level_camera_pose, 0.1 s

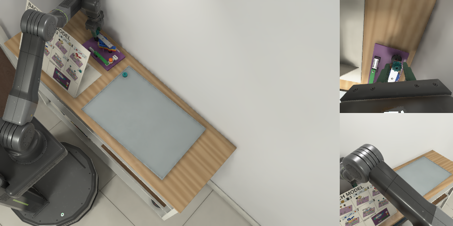R -229 1440 1033, 0 100 0, 38 0 93, 36. Base. Camera 2376, 10 92 37, 99 -11 0
R443860508500600500538500593036 B500500500

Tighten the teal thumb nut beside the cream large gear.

R443860508499600500535500594037
